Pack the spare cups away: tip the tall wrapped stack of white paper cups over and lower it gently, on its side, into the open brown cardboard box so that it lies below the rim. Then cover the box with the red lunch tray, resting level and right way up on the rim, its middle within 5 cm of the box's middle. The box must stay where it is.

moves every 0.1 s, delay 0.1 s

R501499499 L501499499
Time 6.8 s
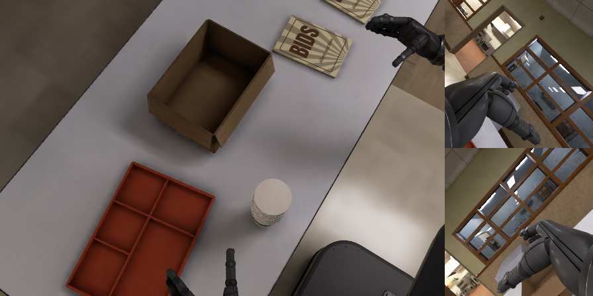C570 R584691377408492461462488592080t513490603i518589604m503590605r489590602l476588586e662765351 L492679266468488594594509533081t513510603i518411604m503411605r489410602l476412586e519740181

Rt500499500i500502500
Rt500493497i500508496m500505498r500502499
Rt499487493i500516491m500512493r500508496l500504497 L501500499
Rt500483489i500517489m500514491r500515490l499509493
Rt499486489i500516488m500513490r500516489l498515486
Rt499491492m500511492l498513488
Rm500507494r500508494
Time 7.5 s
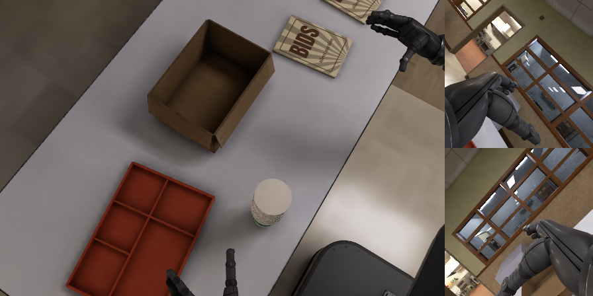C570 R584691377408492461462488592080t512473593i518605596m503603597r489603594l476594581e662765351 L492679266468488594594509533081t513510603i518411604m503411605r489410602l476412586e519740181

Rt501498498i500502497
Rl499503496
R492504497499501499500
R479512493498502497500
R464520488496503495500l499503496
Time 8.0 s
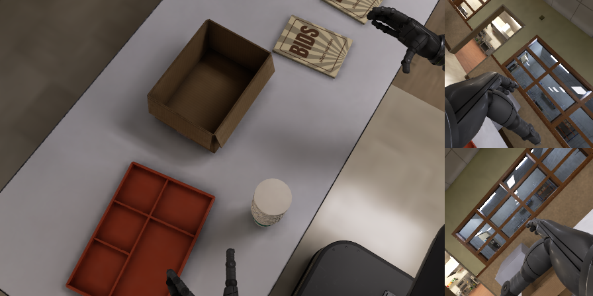C570 R584691377408492461462488592080t512469589i518610590m503610591r489611588l475602574e662765351 L492679266468488594594509533081t513510603i518411604m503411605r489410602l476412586e519740181

R454526485495505493500
R448529482494505492500
R446531481494506492500l499503496e469507502
R447532479495505492500e463510498
R448533478495503492500e460512494
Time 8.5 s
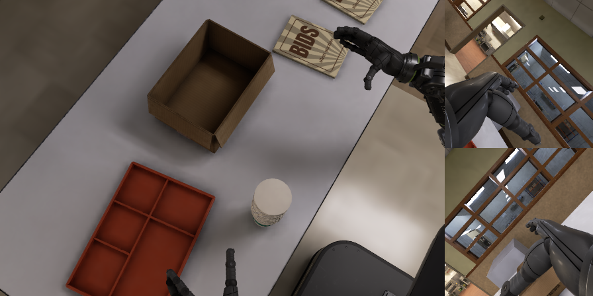C570 R563703371405499468468499595080t513469589i518610590m503610591r489611588l475603572e652767351 L492679266468488594594509533081t513510603i518411604m503411605r489410602l476412586e519740181

R450534475496500493500
R452536473496496494500
R455538470497492496500
R458540468497489497500
R462541466498485498500
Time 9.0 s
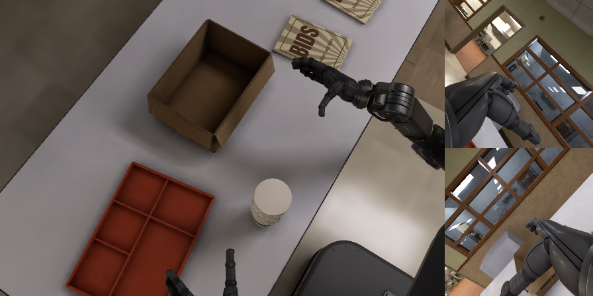C570 R542718360407505465465507593080t513469589i518610590m503610591r489611588l474604571e640772346 L492679265468488594594509533081t513510603i518411604m503411605r489410602l476412586e519740181

R467542464499482500500
R475542464500479501500
R482541464500478502500
R490538466500477503500
R496536468501477503500e519484520
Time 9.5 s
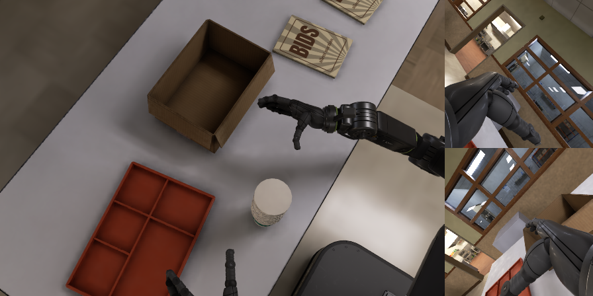C570 R530734346418504443444508582080t513469589i518610590m503610591r489611588l474604571e641774344 L492679265468488594594509533081t513510603i518411604m503411605r489410602l476412586e519740181

R502536471501477503500e519477526
R506536473501477503500e516475527
R510536476500478503500e510485516
R512535478500479503500
R513532480500480503500
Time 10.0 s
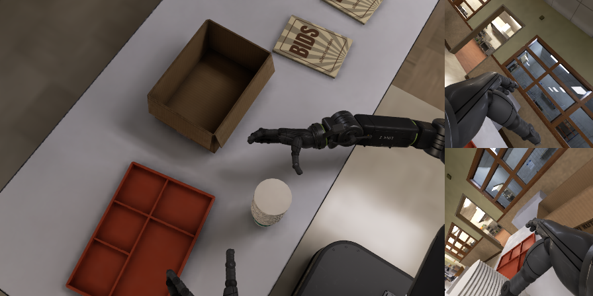C570 R531751331443502418418503557080t513469589i518610590m503610591r489611588l474605571e648767352 L492679265468488594594509533081t513510603i518411604m503411605r489410602l476412586e519740181

R513526482500483504500
R511518487500487503500
hold
hold
hold
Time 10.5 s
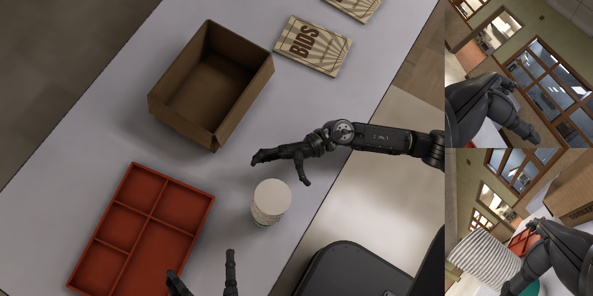C570 R536759325460500408408500540080t513469589i518610590m503610591r489611588l474605571e648772346 L492679265468488594594509533081t513510603i518411604m503411605r489410602l476412586e519740181

hold
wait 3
R502499499
hold
hold
R501499500
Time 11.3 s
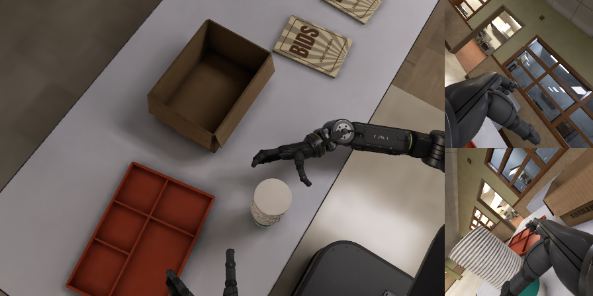C570 R536759325461500408408500539080t513469589i518610590m503610591r489611588l474605571e648772346 L492679265468488594594509533081t513510603i518411604m503411605r489410602l476412586e519740181

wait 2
R500500498r500499501l501499501
R498503491t500506505i500494505m500494505r500493505l502495505
R495507483t500511509i500488509m500489509r500488509l502495505
R492509474501500501500t500508508i500499501m500499500r500495504l500498502
R489509469t500512506i500494502m500498500r500497502l500499501
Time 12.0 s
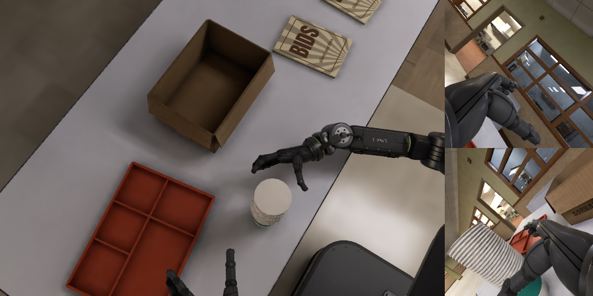C570 R535761322461500408408500539080t513476595i518603596m503604597r489603594l476598578e647773345 L492679265468488594594509533081t513510603i518411604m503411605r489410602l476412586e519740181

R488507466t500497498i500496503m500496503r500497502l500498501
R487504466t500500499i500496503m500497503
R489502470t500497498i500498502m500497503
R492500476t500501501i500499501m500497502
R495499485t500506503i500496502m500497501
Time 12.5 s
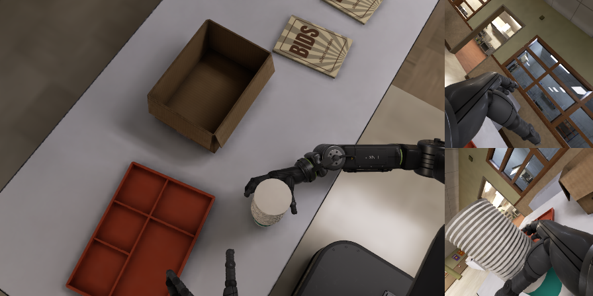C570 R529763308461500408408499539080t513478597i518599598m503601598r489599597l477594581e641776341 L492679265468488594594509533081t513510603i518411604m503411605r489410602l476412586e519740181

Rt501519507i500488505m500493502
Rt500501500i500499500m500501500
R501500500t500495498i500504498m500501500l499503498
Ri500507497
hold
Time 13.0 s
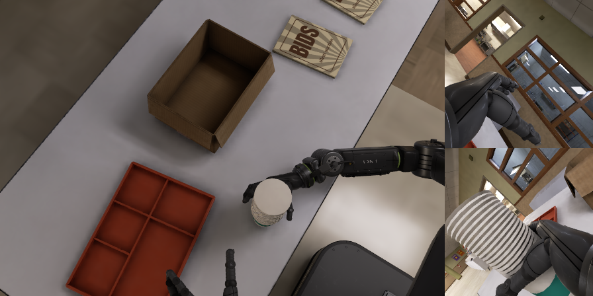C570 R528763306461500408408499539080t513481599i518598599m503599599r489599597l477596580e640776341 L492679265468488594594509533081t513510603i518411604m503411605r489410602l476412586e519740181

Rt500504502i500497502m500496503r500495503l500494504
Ri500496503l500495504
Ri500496503m500496503r500495503
Ri500495503m500495503r500495503l500496503
Ri500493504m500495503r500495502l500494504
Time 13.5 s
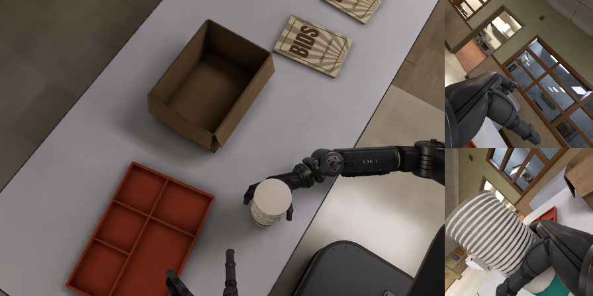C570 R528763306461500408408499539080t513485601i517595601m503595603r490594600l476592583e640776341 L492679265468488594594509533081t513510603i518411604m503411605r489410602l476412586e519740181

Rt500501501i500493503m500495502r500495502
Rt500502501i500494502m500495501r500495501l500496502
Rt500504502i500501500m500495500r500494500l500497502
Rt500500499i500503499m500494500
Rt500499500m500494501r500496500l500501500
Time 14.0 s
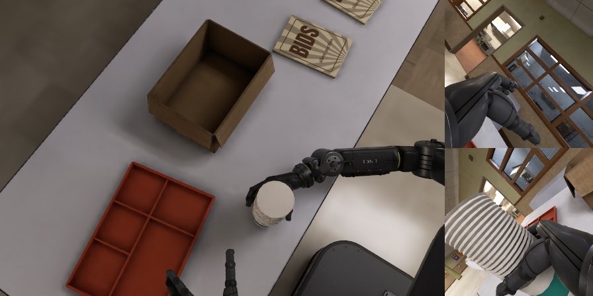C570 R528763306461500408408499539080t513487602i517588605m503587605r490585602l476584588e640776341 L492679265468488594594509533081t513510603i518411604m503411605r489410602l476412586e519740181

Rm500494500r500495500l500499500
Rt500499500m500495500r500494500l501497502
Rt500509503i500496502m500499500r500499500
Rt500528505i500487503m500496500r500497501
Rt501545503i499478504m500490500r500495501
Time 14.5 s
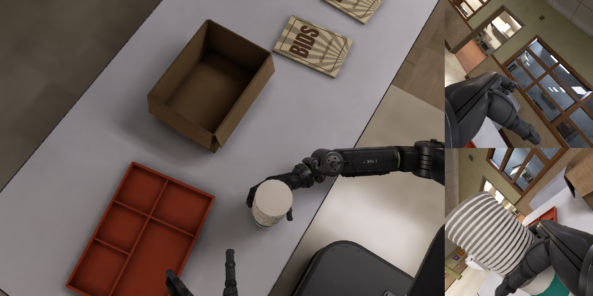C570 R528763306461500408408499539080t513485601i517587605m503584605r489584602l477581589e640776341 L492679265468488594594509533081t513510603i518411604m503411605r489410602l476412586e519740181

Rt501547502i499477504m500485500r501492501
Rt500543501i500476504m501483500
Ri500475503m501483499r501490501
Rm501484499r501490501
hold
hold
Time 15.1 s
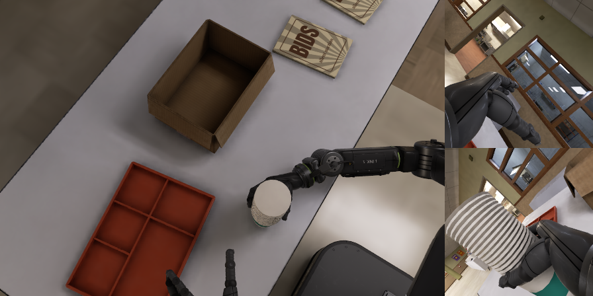C570 R528763306461500408408499539076t513495604i518585605m503583605r489583602l477581589e640776341 L492679265468488594594509533081t513510603i518411604m503411605r489410602l476412586e519740181

R498491506503500499500
R494482514507501497500
R488469525512501496500
R484460533516501494500
R481454539519500493500
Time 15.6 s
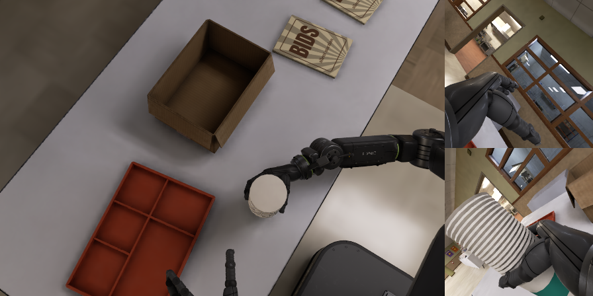C570 R525758311460509409408499540076t513495604i518585606m503583605r489583602l477581589e638772347 L492679265468488594594509533081t513510603i518411604m503411605r489410602l476412586e519740181

R480451542521501493500
R479450543522501493500
R478450544522501492500
R478452544522502492500
R479456544522502491500
